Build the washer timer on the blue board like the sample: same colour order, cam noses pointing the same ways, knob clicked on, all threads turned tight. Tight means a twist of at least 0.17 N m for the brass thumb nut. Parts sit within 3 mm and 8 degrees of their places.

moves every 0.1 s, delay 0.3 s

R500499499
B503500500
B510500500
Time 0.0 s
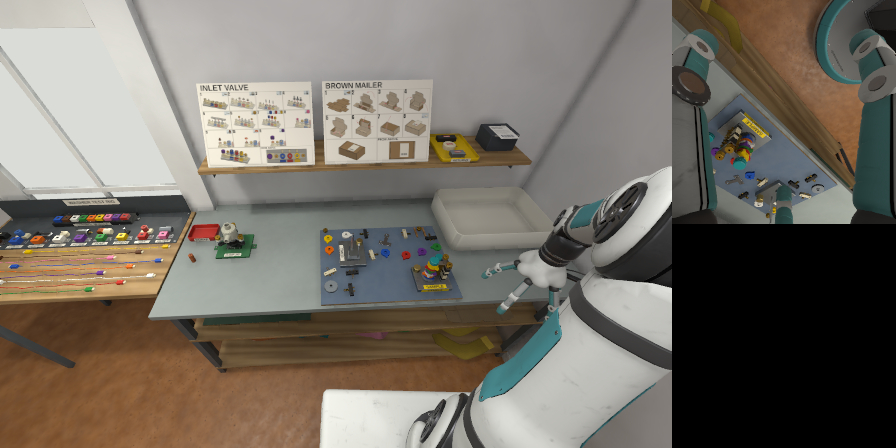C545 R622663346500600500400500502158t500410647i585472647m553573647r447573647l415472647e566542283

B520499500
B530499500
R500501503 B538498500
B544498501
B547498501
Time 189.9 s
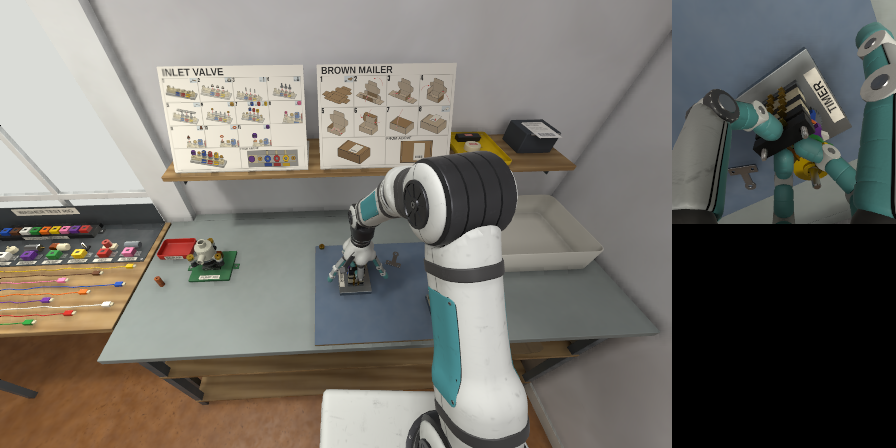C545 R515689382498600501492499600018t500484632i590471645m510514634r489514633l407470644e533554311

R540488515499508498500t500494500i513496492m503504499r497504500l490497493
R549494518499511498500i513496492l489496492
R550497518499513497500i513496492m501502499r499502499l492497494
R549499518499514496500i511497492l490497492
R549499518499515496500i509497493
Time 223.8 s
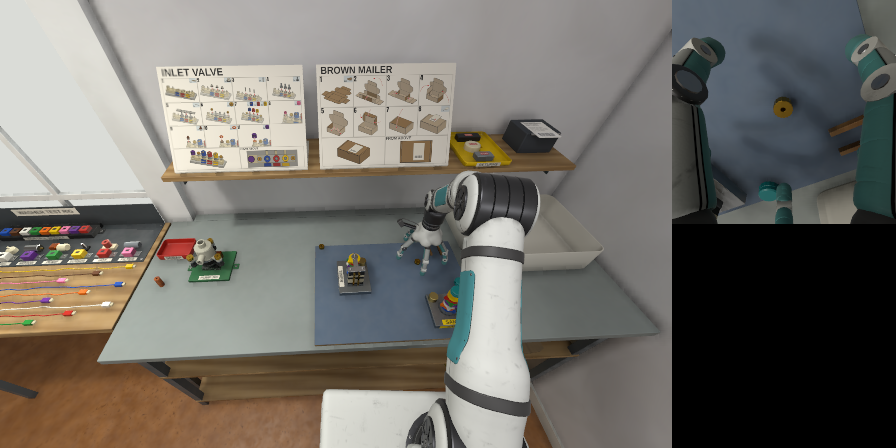C545 R577700408500600500597500524147t500420647i579474647m549566647r452567647l422475647e560574329

R500500499500472500500t500504500i490504500m493491500r506491500l510503500
R500500499500471500500t500505500i489503500m493491500r507491500l510503500
R501501499500470500500t500506500i489503500m493491500r507491500l511503500
R501501499500469500500t500507499i489503500m493491500r507490500l511503500
R500500499500467500500t500508499i489504500m493491500r507490500l511504500
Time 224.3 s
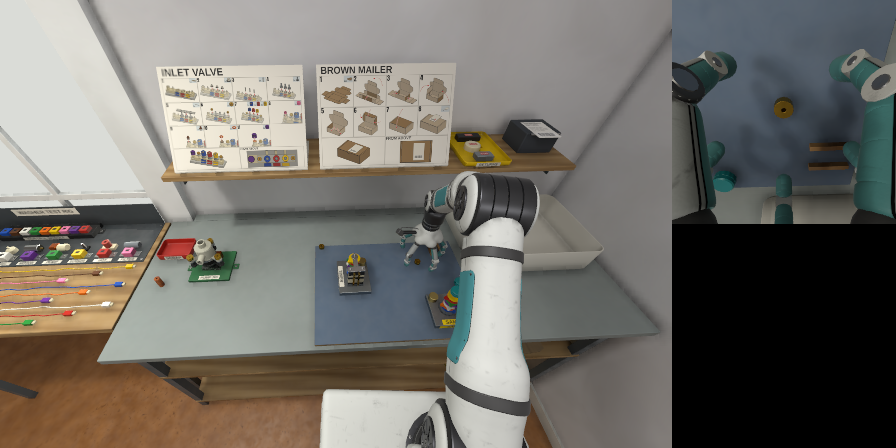C545 R577700408500600500577500564122t500428647i565479647m540555647r460555647l435479647e560574329

R500500499500466500500t500509500i489504500m493491500r507490500l511504500
R500500499500465500500t500509500i489504500m493490500r507490500l511504500
R500501499500465500500t500509500i489504500m493490500r507491500l511504500
R500501499500464500500t500509500i489504500m493490500r507490500l511504500
R500501499500463500500t500510500i488504500m493490500r507490500l511504500
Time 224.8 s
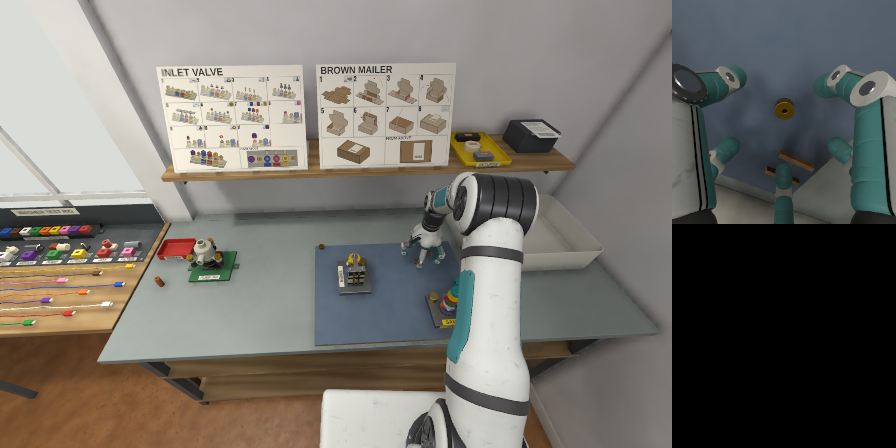C545 R577701408500600500527500596092t500440647i549484647m530542647r470541647l451484647e560574330

R501500499500463500500t500511500i488504500m493490500r507490500l511504500
R501500499500463500500t500511500i488503500m493490500r507490500l512503500
R500500499500463500500t500511500i494502500m496495500r503495500l506502500
R500500499500463500500t500511500i494502500m497495500r503496500l506502500
R500500499500463500500t500511500
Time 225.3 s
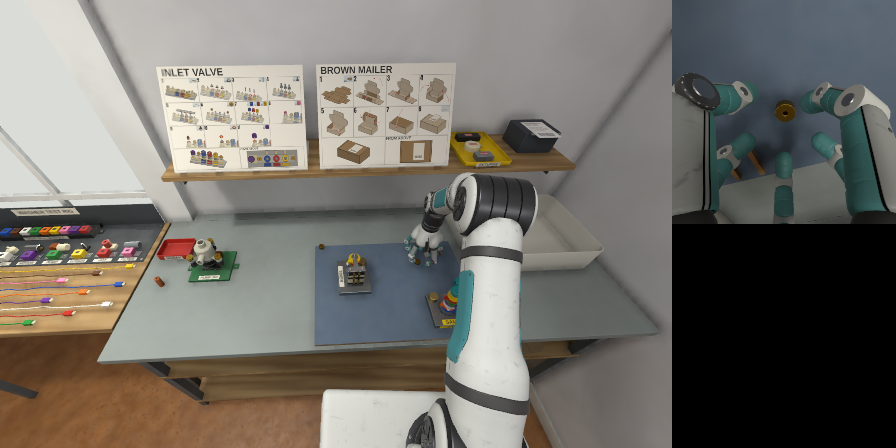C545 R577702408500600500460500592058t500455647i532490647m520527647r481527647l467490647e560575330

R500501499500463500500t500506500i498501499m499498499r502498499l503501499
R500501499500464500500t500503498i493502497m496494497r504494497l508502497
R501500499500464500500t500501500i499500500m499500500r501500500l501500500
R501500499500465500500t500502500m500501500
R500500499500466500500t500503499i498501499m498498499r501498499l502501499
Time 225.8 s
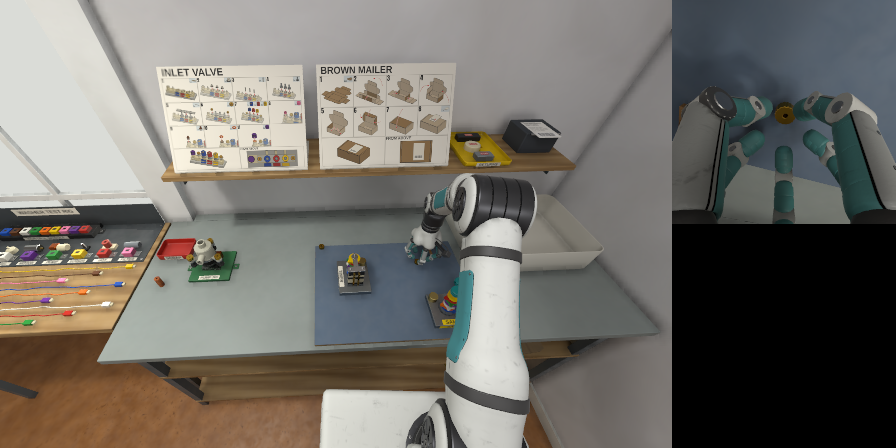C545 R577702408500600500411500545039t500470647i525492647m516521647r485521647l475492647e560575330

R500500499500467500500t500507498i492503496m495493496r505493496l508503496
R500500499500467500500t500502500i501500500m501501500r499501500l499500500
R501500499500469500500i501500500m501500500r500500501l500499500
R500500499500470500500i506498503m504505503r496505503l494498503
R500500499500472500500
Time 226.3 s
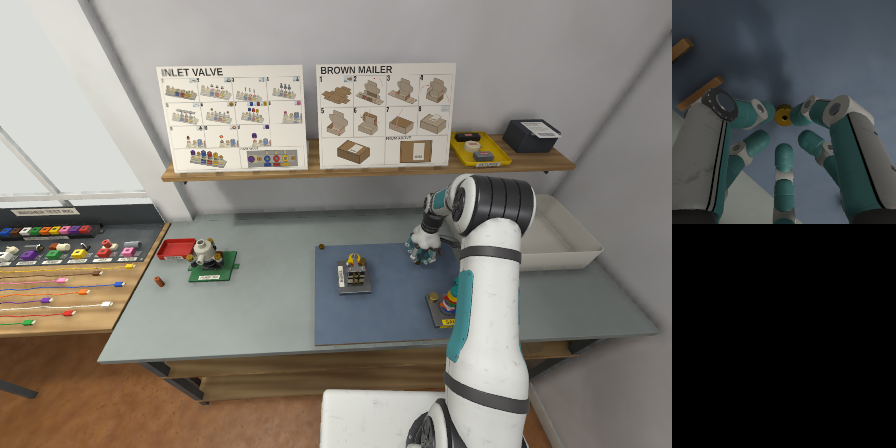C545 R577703408500600500403500476027t500475645i519494644m512516644r488516644l481494644e560576331

R500500499500473501500i503499501l497499501
R501500499500475501500
R501500499501477500500
R500500499501479500500
R500500499500481500500
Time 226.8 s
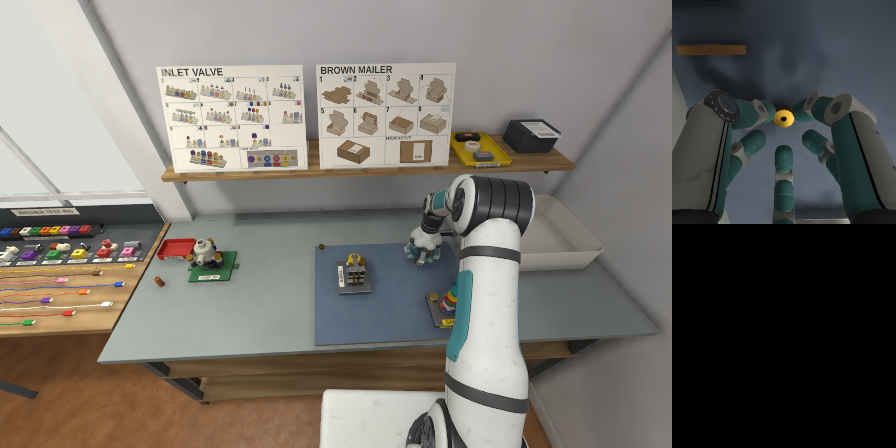C545 R577704408500600499425499434036t500474646i525492647m515521647r485521647l475492647e560576331

R500500499500489500500
hold
R500499499500500500500
hold
R500500499
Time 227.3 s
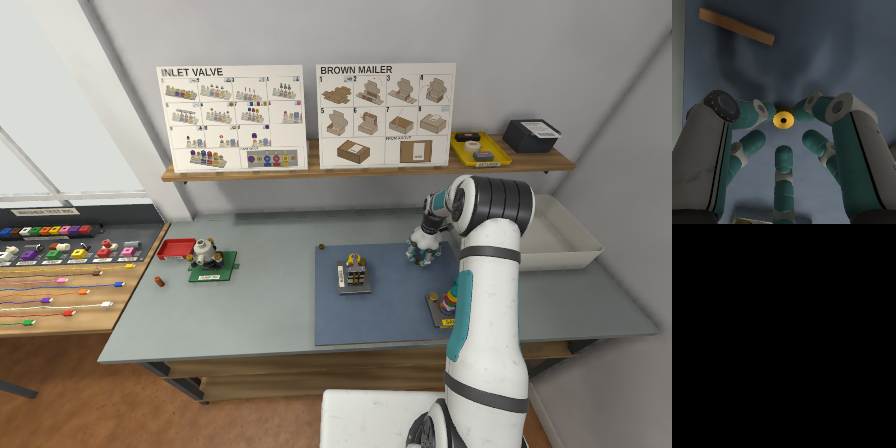C545 R577704408500600500448500415036t500474646i525492647m515521647r485521647l475492647e560576331

R500506499
R500513498
R500515498
R500512499
R500506500
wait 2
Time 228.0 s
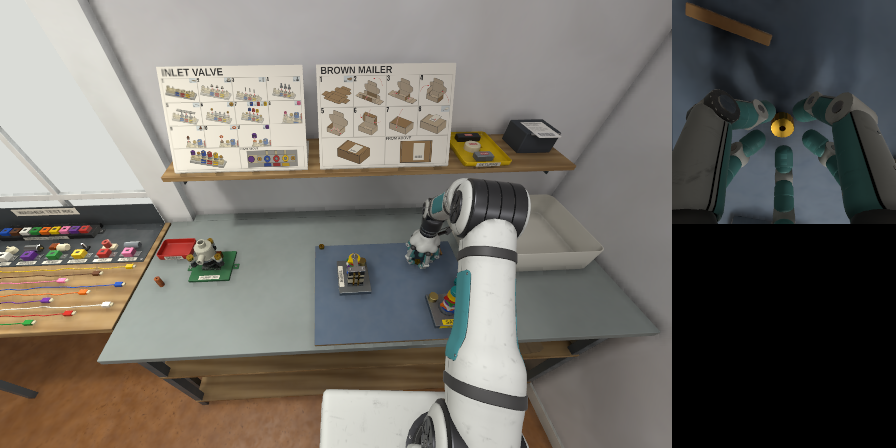C545 R577709408500600500448500415036t500474646i525492647m515521647r485521647l475492647e560579332

hold
Rt500502501i497501500m497497500r503497500l503501500
Rt500504501i495501500m497496500r503496500l505502500
Rt500504500m497495500r503495500
Rt500506500i495501500m497495500r503495500l505502500
Rt500506500i495502500m496495500r504495500l505502500
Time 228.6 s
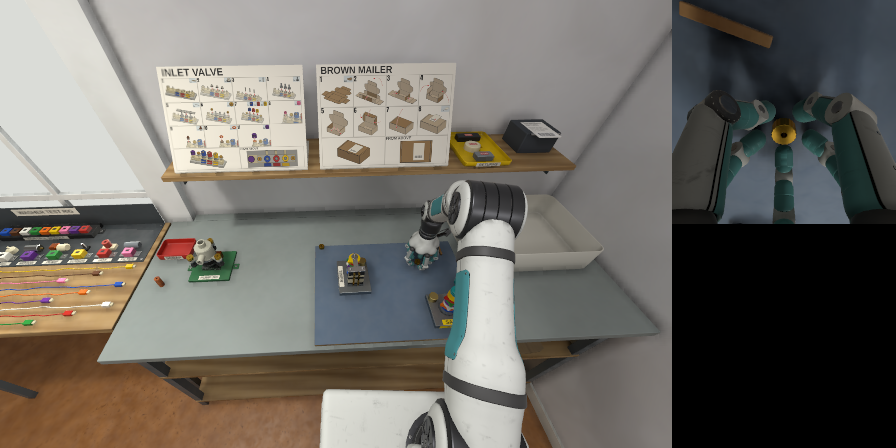C545 R576711408500600500448500415034t500475647i524492647m514520647r486520647l476492647e561580333

Rt500505500i495502500m496495500r504495500l505502500
Rt500506500i495502500m496495500r504495500l505502500
Rt500501500i495502500m499499499r501499499l501500500
Rt500503498i497501498m496495497r503495497l504501498
Rt500507495i491503494m492490493r507490493l510503494
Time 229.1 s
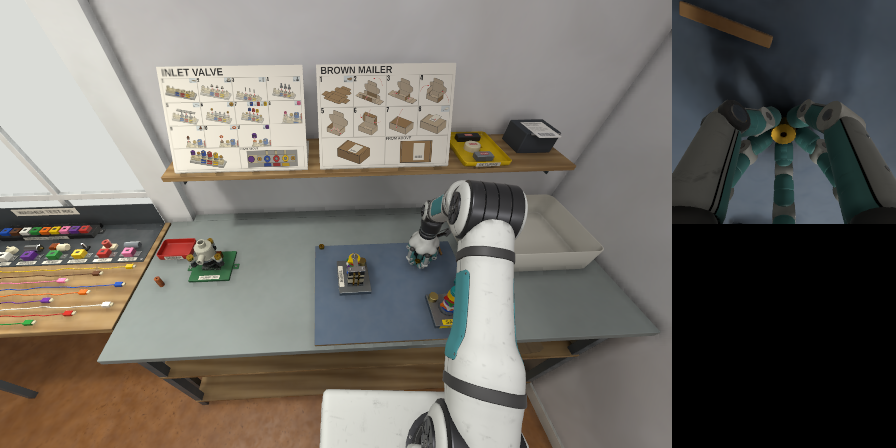C545 R576710408500600500448500415019t500482648i517495647m511514648r490514648l483494648e561580333

Rt500511493i487504491m489486490r511486490l516505490
Rt500510495i487504493m490487492r510487492l514506492
R500496499m490487492
R500491499
R500484499i488503493m490488491
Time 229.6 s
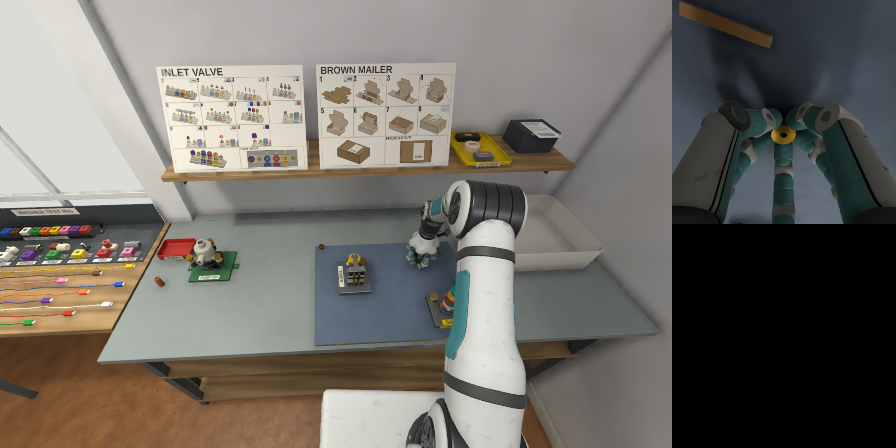C545 R576711408500600500448500415017t500483646i515495646m510513647r490513647l484494646e561580333

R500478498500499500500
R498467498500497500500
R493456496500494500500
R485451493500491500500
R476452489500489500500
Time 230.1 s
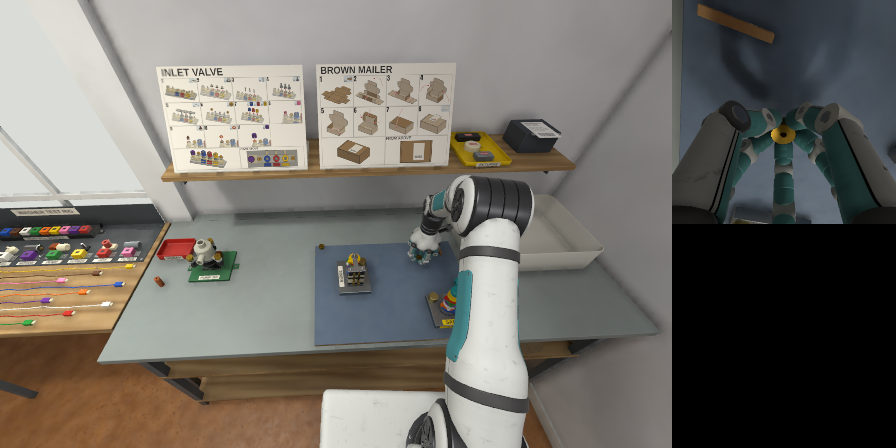C545 R576703407500600500449500414017t500483647i515495646m510513647r490512648l484494647e560576331

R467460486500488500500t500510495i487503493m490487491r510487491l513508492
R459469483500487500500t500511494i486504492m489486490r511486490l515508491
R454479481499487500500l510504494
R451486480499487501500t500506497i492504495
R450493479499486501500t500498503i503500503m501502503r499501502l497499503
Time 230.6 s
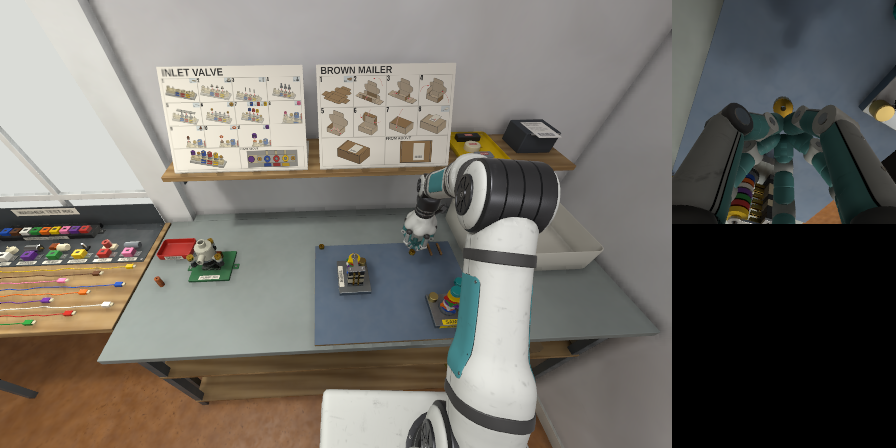C545 R564680403500600501465501406004t500488644i510496643m506507644r494508645l490497644e554561320

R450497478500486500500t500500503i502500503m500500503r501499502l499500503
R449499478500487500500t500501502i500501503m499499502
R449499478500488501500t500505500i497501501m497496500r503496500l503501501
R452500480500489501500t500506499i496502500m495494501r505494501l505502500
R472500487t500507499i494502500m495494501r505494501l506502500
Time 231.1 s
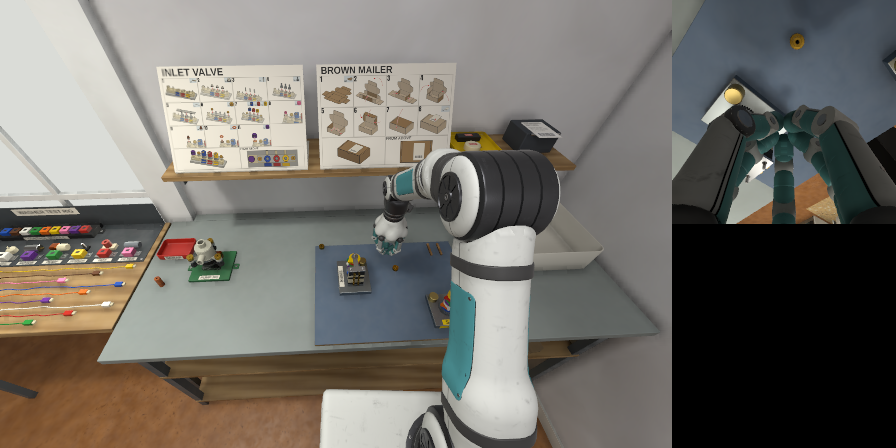C545 R537675392501600500490500400008t500487647i512496646m507509647r493509647l488496646e543553310

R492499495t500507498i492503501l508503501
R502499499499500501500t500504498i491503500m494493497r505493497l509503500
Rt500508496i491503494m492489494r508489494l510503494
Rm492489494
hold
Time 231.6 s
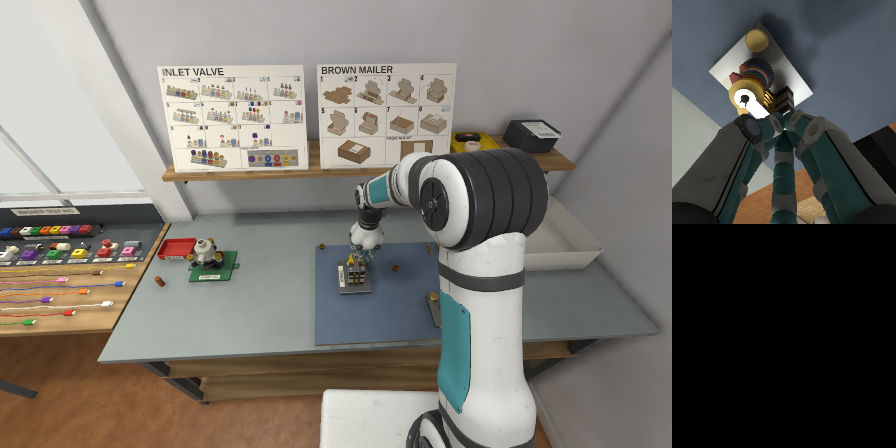C545 R521675386500600500503500400006t500489649i510497651m507509652r494509652l490497651e536550306

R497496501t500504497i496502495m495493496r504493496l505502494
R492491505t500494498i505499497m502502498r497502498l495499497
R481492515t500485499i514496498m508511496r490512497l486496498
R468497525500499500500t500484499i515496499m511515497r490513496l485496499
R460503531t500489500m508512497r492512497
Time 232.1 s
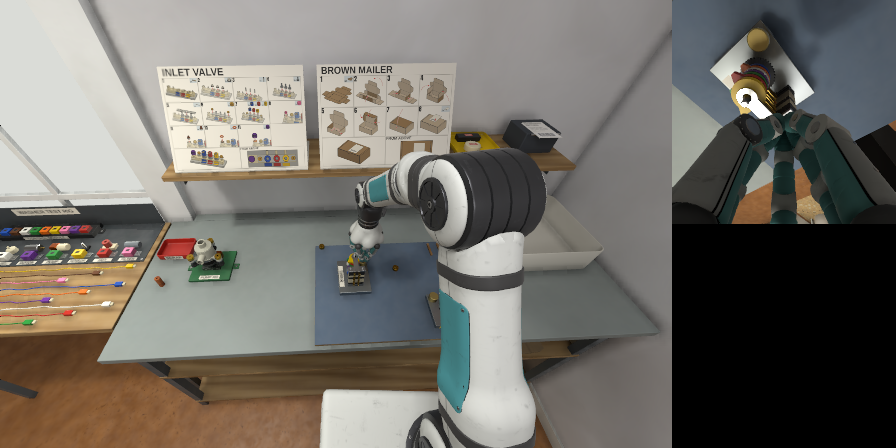C545 R519674387500600500503500400005t500489647i511496648m507508651r494508651l489497648e535550306

R458505532500499500500i506498500l494498500
R458507532i502499500
R459511531501498501500i500499500r500501500l500499500
R463520528
R467529525
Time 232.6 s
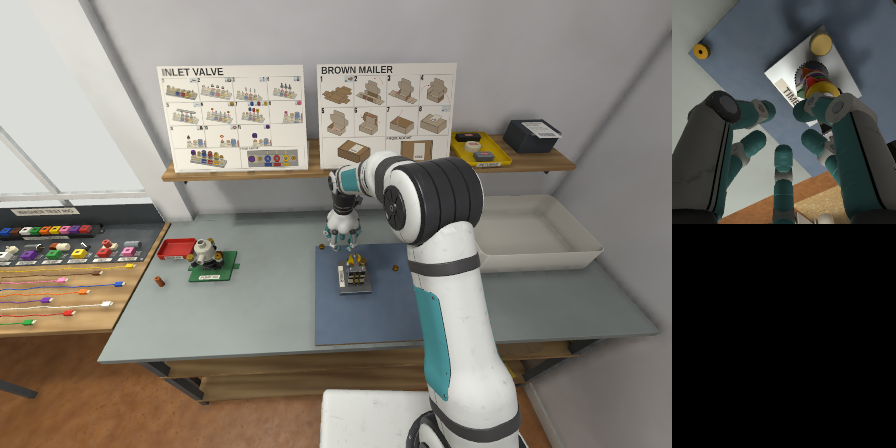C545 R501675401501600499504499400035t500474647i525492646m515520647r485520647l475493647e528559316

R478539519501499500500
R491547512
R499545515504499501500
R501536524507499501500
R501521526508499501500
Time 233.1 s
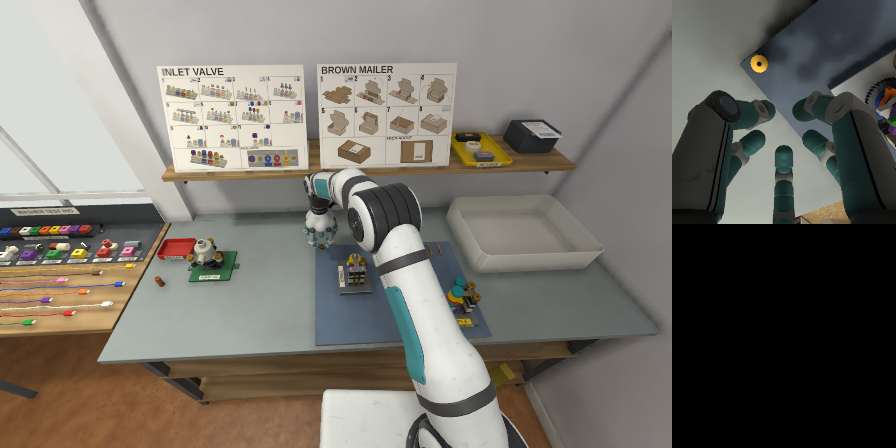C545 R484690414501600499507499400036t500474647i525492646m516521647r485521647l475492647e518579329

R500509521508499501500
R500501512506500501500
R501499504
hold
hold
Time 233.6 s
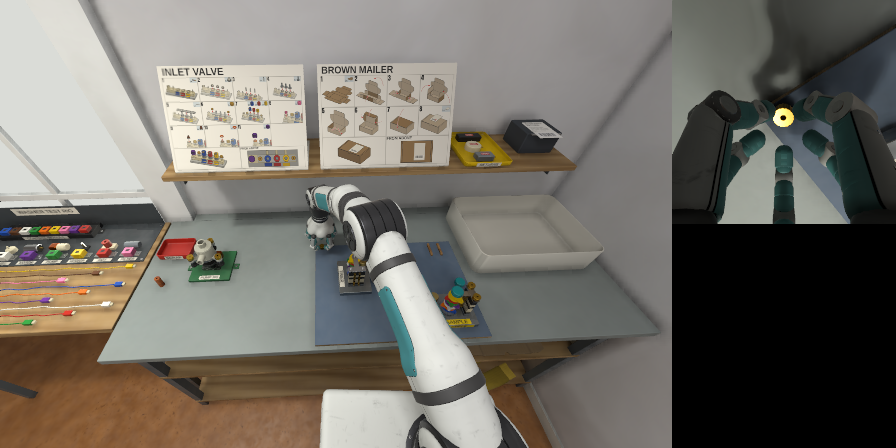C545 R483704426499599510508510401036t500474647i525492646m516521647r485521647l475492647e516593335

R501500499495500499500
R502503499491500499500
R502509499492500500500
R501512498
R501511498499500500500
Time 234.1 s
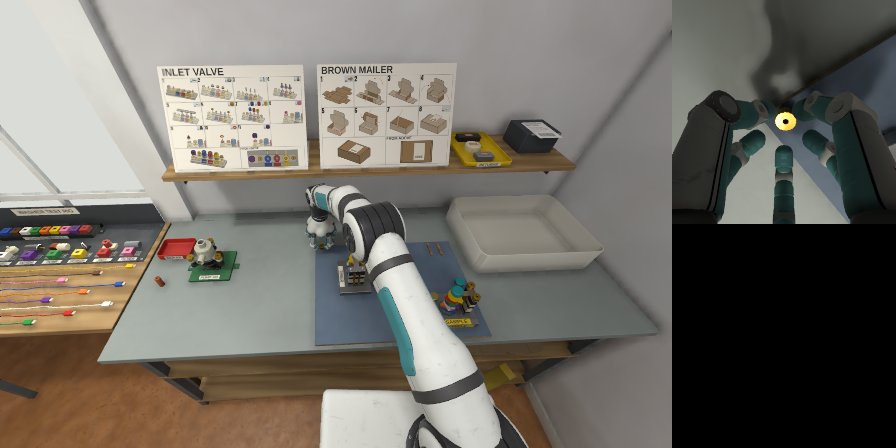C545 R483704427500600506508506401036t500474647i525492646m516521647r485521647l475492647e516595337

R501508498
R501505499
hold
hold
hold
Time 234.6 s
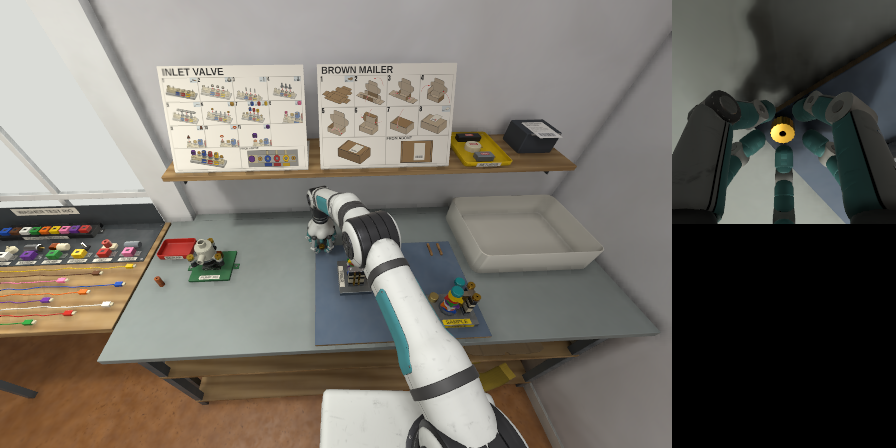C545 R484711426500600501508501400036t500474647i525492646m516521647r485521647l475492647e515604339

hold
Rt500502500i499501500m499499500r501498500l502501500
Rt500505500i496502500m497496500r503496500l505502500
Rt500505500r503496500l505502500
Rt500505500i495501500m497496500r503495500l505502500
Rt500505500i495501500m496496500r503495500l506502500
Rt500505500i495501500m496496500r504495500l505502500
Rt500505500i495502500m496495500r504495500l506502500
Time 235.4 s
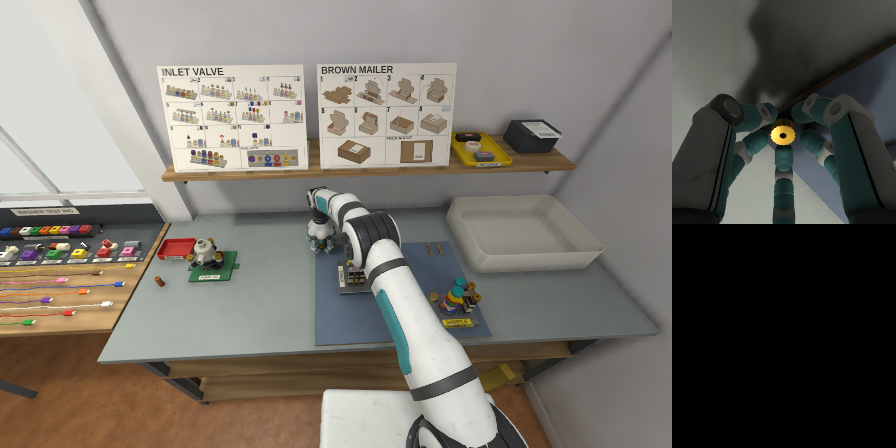C545 R484711427500600501508501400029t500478647i523493647m514518647r487518647l479493647e515604339

Rt500500499i495502500m497495499r501499499l504501499
Rt500500499i495502500m500499499l501500499
Rt500506497i495502497m496494496r505493496l507502496
Rt500511495i490503493m492490493r508488493l513504493
hold
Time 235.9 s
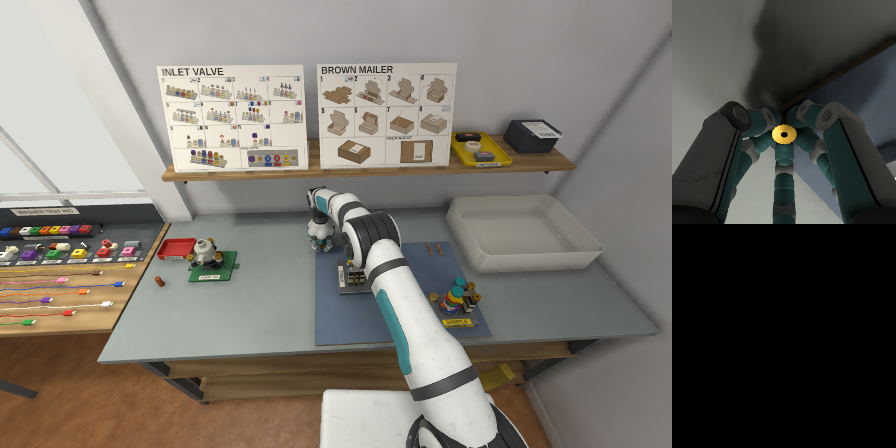C545 R484710427500600501508501400019t500482648i517494647m510514648r490514648l484495648e515604339

R501497498t500509496i490503494
R501493498502500500500m493490494l512504494
R501489498504500500500
R501486497505499501500
R501485493504499501500
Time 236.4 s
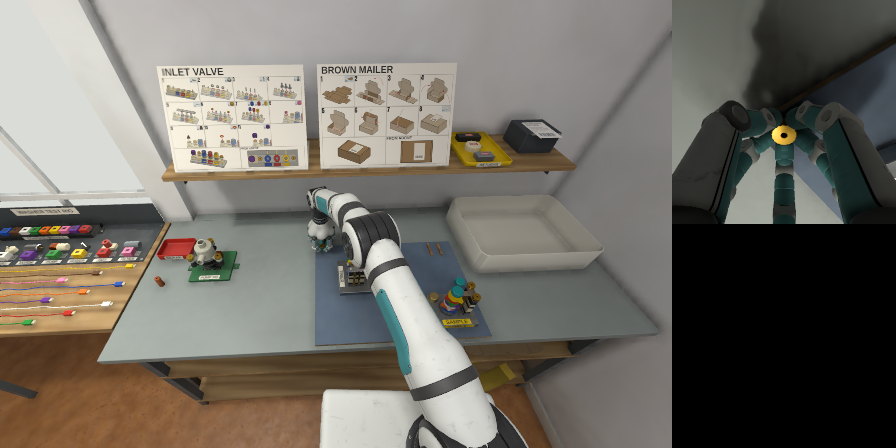C545 R484710426500600501508501400017t500483647i516495646m509514647r491513647l485495647e515604339

R501486484499500500500
R502485475494500499500
R502473473
R503458476498500500500t500510495i489503494m493489493r507488493l513505492
R506447481i488504493m492488492r508487492l514506491
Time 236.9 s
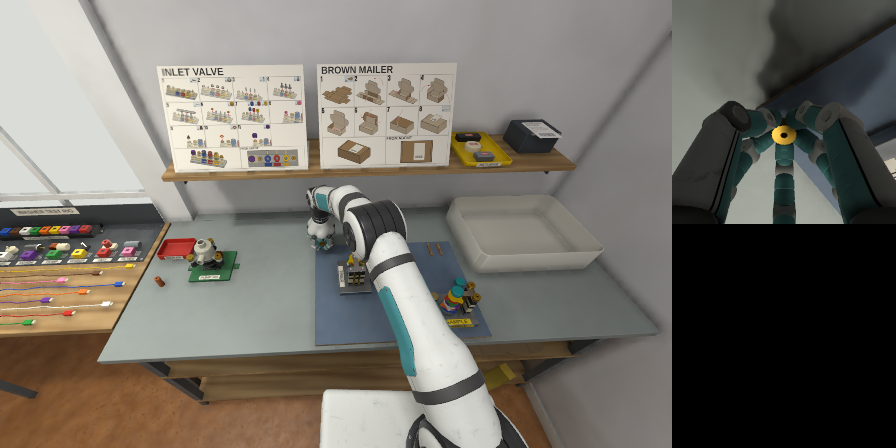C545 R484704423500600506508506401017t500483647i516495646m509514647r491513647l485495647e516593336

R510447483499500500500t500512494i486504492m491487491r509485491l515506490
R519457475m490486491l516506491
R529470465
R535483457499500500500
R536492455l516506490
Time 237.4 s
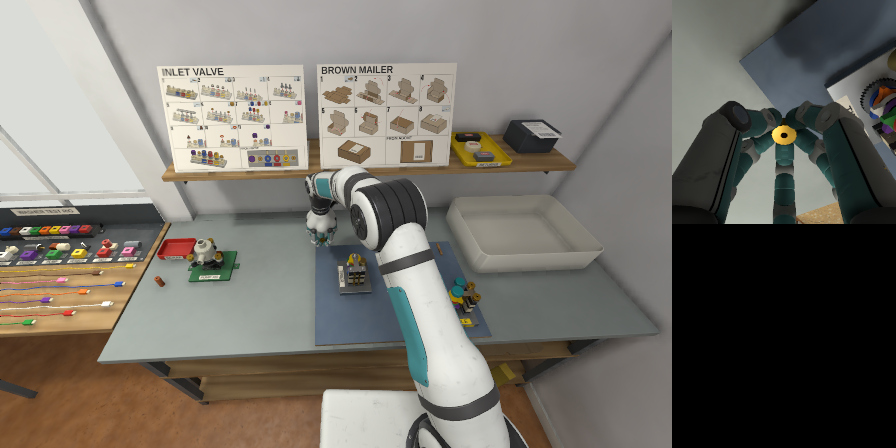C545 R486683412500600501508501400017t500483647i516495646m510513647r491513647l485495647e519574326

R535499456499499500500
R532503460
R524506469
R515507480
R507505490
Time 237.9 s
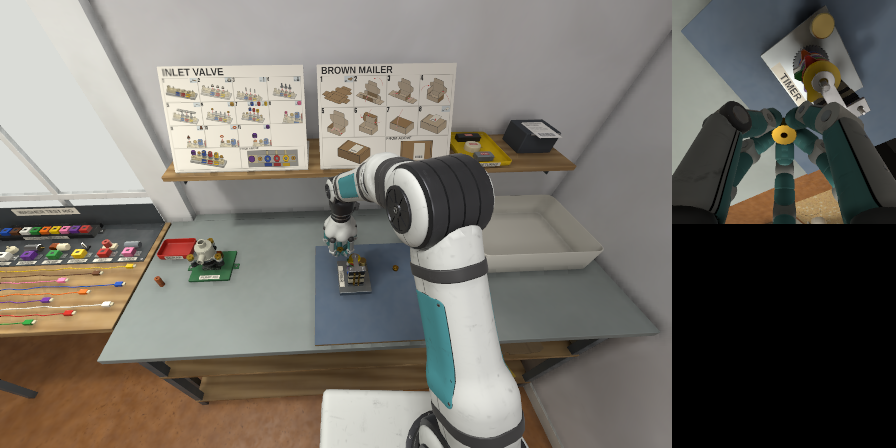C545 R503675390500600501509501400017t500483647i516494646m509513647r491513647l485495647e528554310

hold
hold
hold
R502503499
R502507499i486505492m491486491r507484491
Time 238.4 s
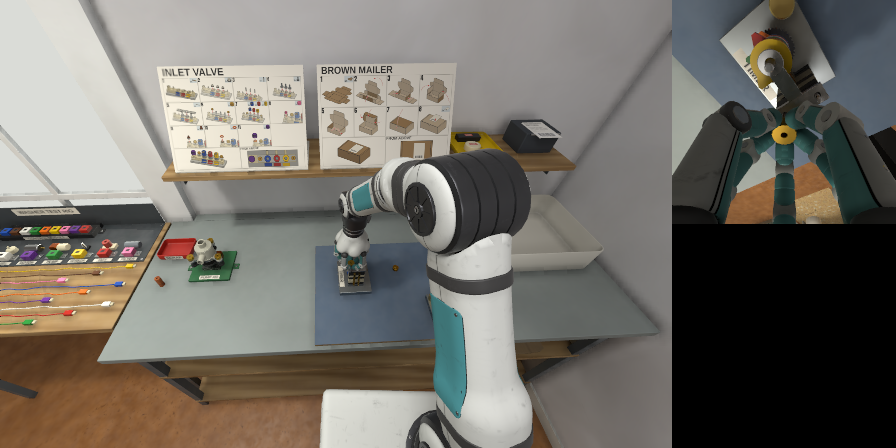C545 R510678381500600500509500400017t500483647i516494646m509513647r491513647l485495647e532550305

R501509499
R501507499
hold
R501504499
hold
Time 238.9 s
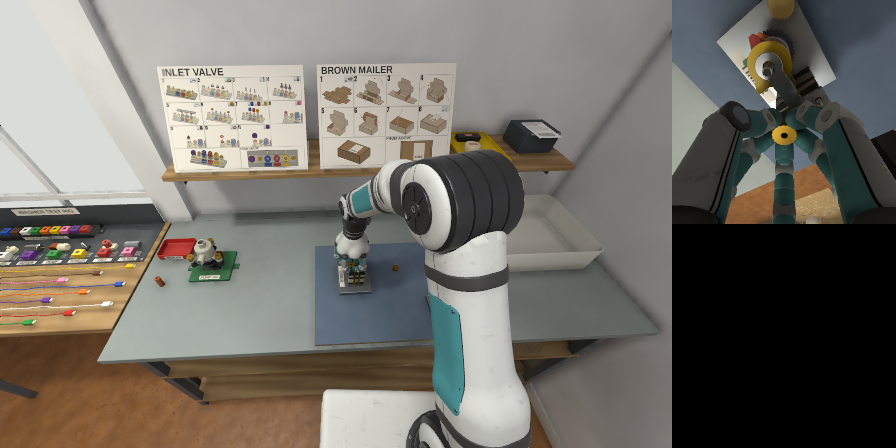C545 R510681381500600500509500400017t500483647i516495646m510513647r491513647l485495647e531551307

hold
R501496499
R501490499
R501490499
R501494498
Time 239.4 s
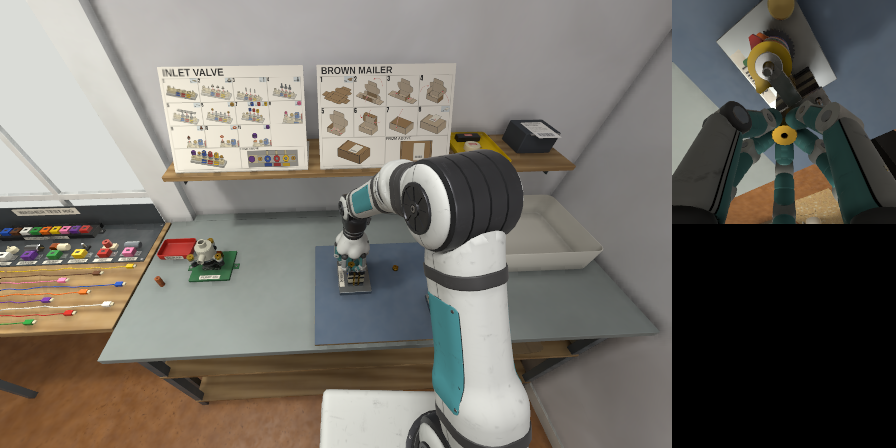C545 R510680381500600500509500400017t500483647i516495646m509513647r491513647l485495647e531551307

hold
hold
R501503499
R501507499
R501509499i485504491l515507491
R501507499
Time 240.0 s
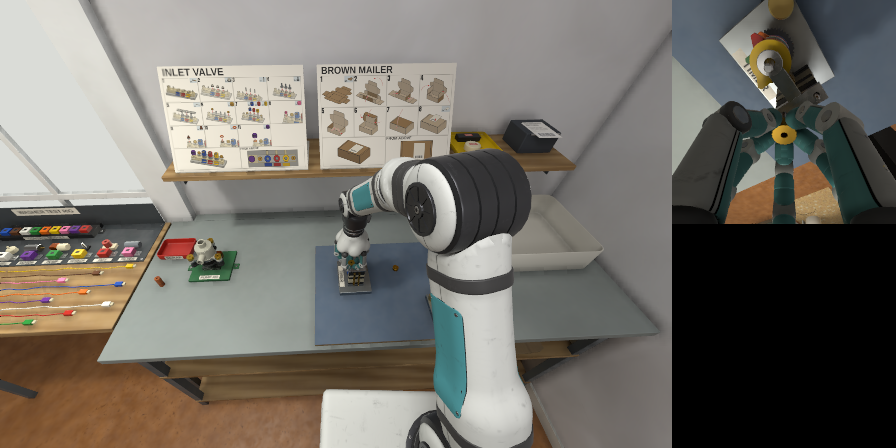C545 R510678381500600500509500400017t500483647i516495646m509513647r491513647l485495647e532550305

hold
hold
hold
R501499499500521500500
R501499499500543500500
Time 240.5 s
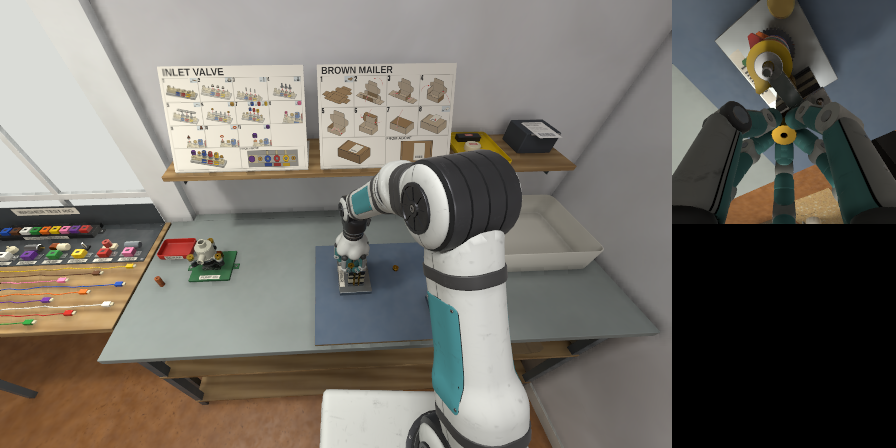C545 R510682381500600500509500400017t500483647i515494646m509513647r491513647l485495647e531552307

R501499499500551500500
R501499499500551500500
R501499499500551500500
R501499499500552500500
R501499499500552500500
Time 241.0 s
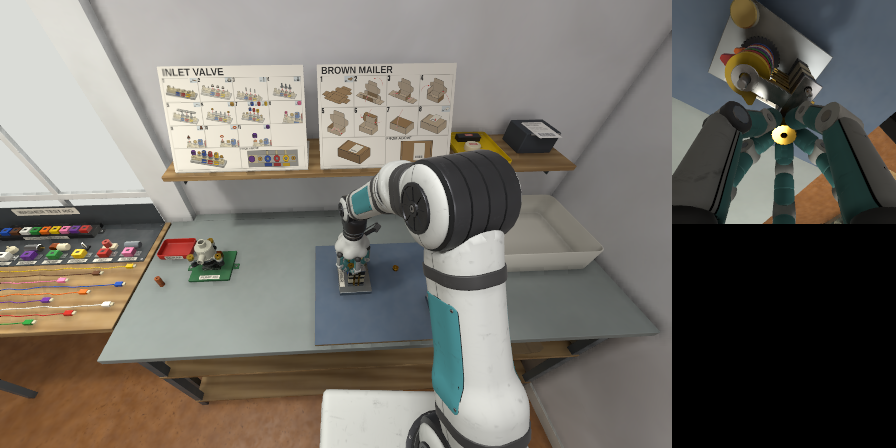C545 R510682381500600500461500408017t500483647i515494646m509513647r491513647l485495647e531552307

R501499499500551500500
R501499499500551500500
R501499499500552500500
R501499499500552500500
R501499499500552500500
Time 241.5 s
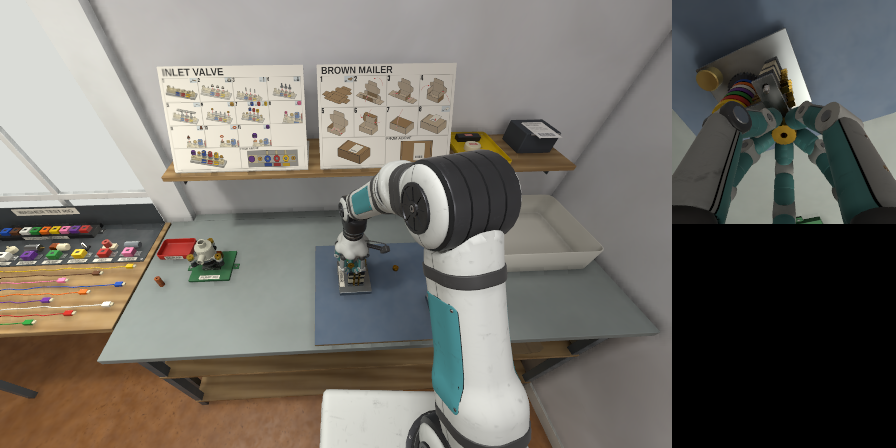C545 R510682381500600500402500479017t500483647i515494646m509513647r491513647l485495647e531552307

R501499499500553500500
R501499499500554500500
R501499499500554500500
R501498499500554500500
R501498499500554500500
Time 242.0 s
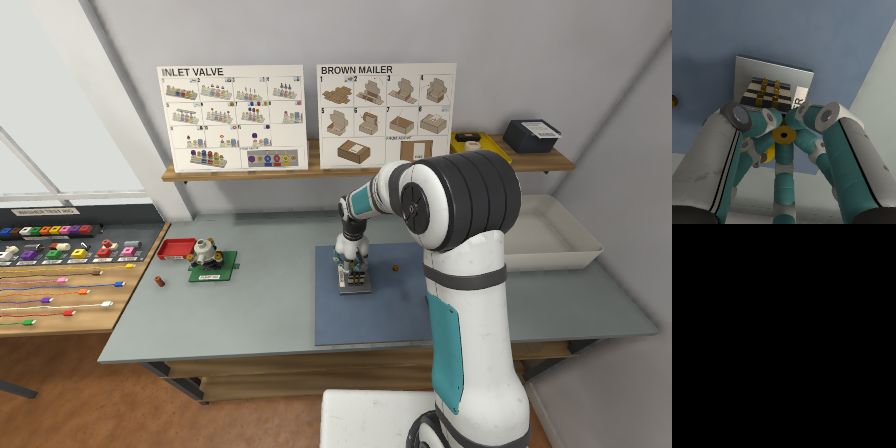C545 R510682381500600500435500576017t500483647i515494646m509513647r491513647l485495647e531552307

R501498499500554500500
R501499499500554500500
R501499499501554500500t500513493i486505492m491487491r507484490l516506490
R501498499501554500500
R501498499500554501500
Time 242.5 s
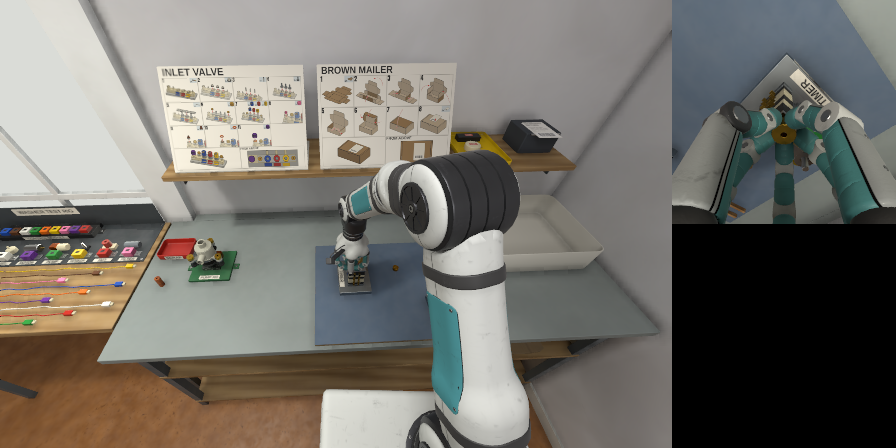C545 R510682381500600499520500598017t500483647i515494646m510513647r491513647l485495647e531552307

R501499499500554501500
R501498499500554500500
R500498499500554500500
R501499500501554500500
R501498500501554500500
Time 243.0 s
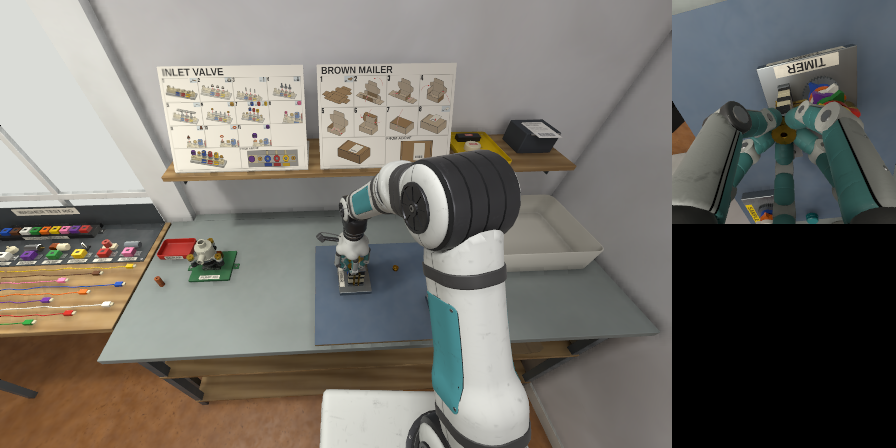C545 R510682381500600499593501536017t500483647i515494646m510513647r491513647l485495647e531552308

R501498499500554500500
R501498499500553500500
R501498499500549500500
R501498499500531500500
hold
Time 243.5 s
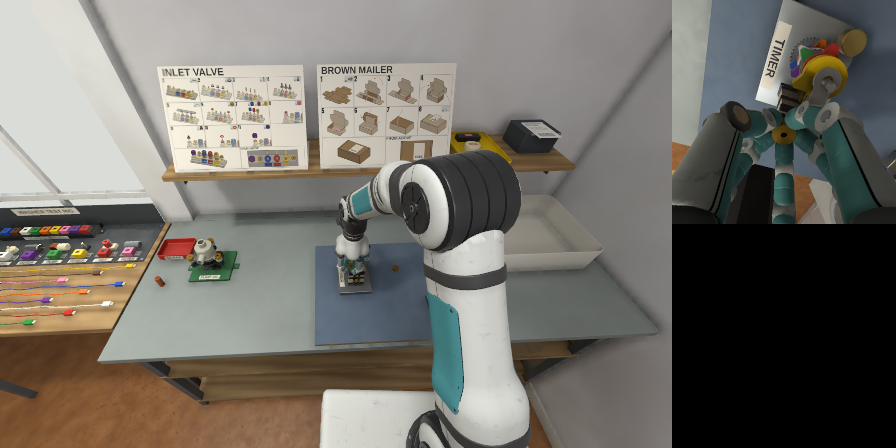C545 R510682381500600500574500433017t500483647i515494646m509513647r491513647l485495647e531552308

hold
hold
Rt500506497i493503496m496493496r504491496l509503496
R501497499t500501500i499500500m500499500r500499500l501500500
Rt500499500i501500500m500501500r500501500l499500500
R501497499500497500500
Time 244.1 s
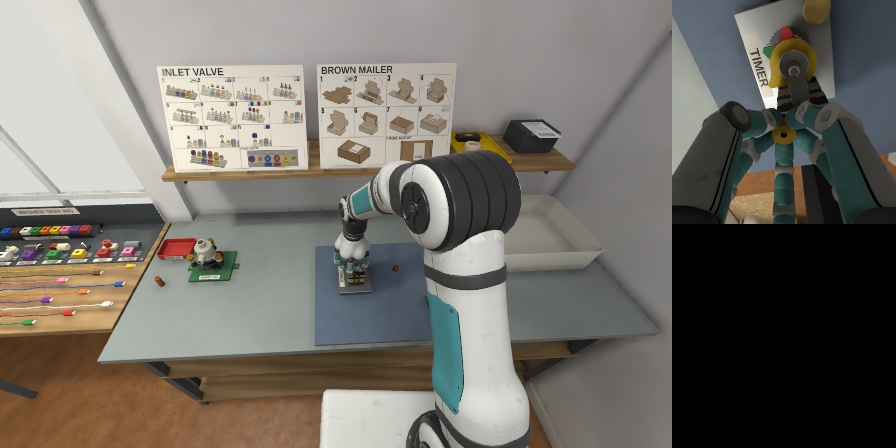C545 R510682381499600500545500411017t500483647i515494646m509513647r491513647l485495647e531552307

R501497499500479500500t500499499i501500499m500500499r499500499l500500499
R501498499501460500500m501500499r499500499l499500499
R501499499501450500500t500495499i505498499m503503499r497504499l495499499
R501499499500448500500t500496500i504498500m504504499r496505499l495499499
R501499499500448500500m502503500r497504499
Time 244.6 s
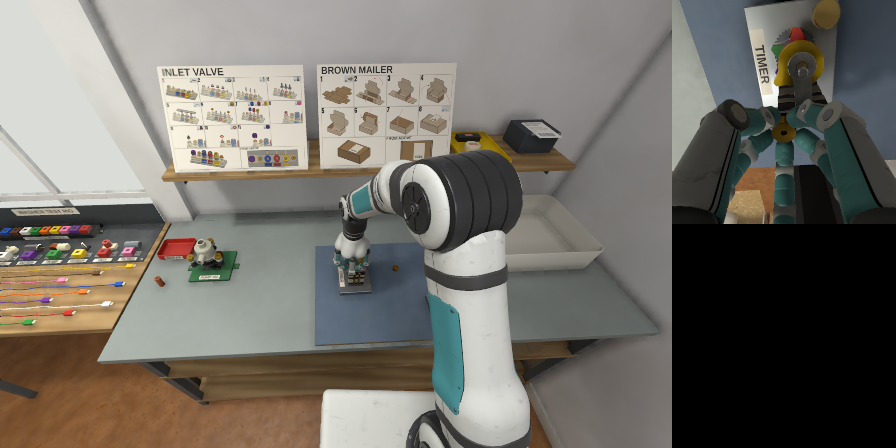C545 R510681381500600500569500428022t500481647i518494646m510516647r489515648l482494647e531551307

R501499499500449500500i501500501m501501500r499501500l499499500
R501499499500449500500
R501499499500448500500t500501500
R501499499500448500500
R501499499500448500500
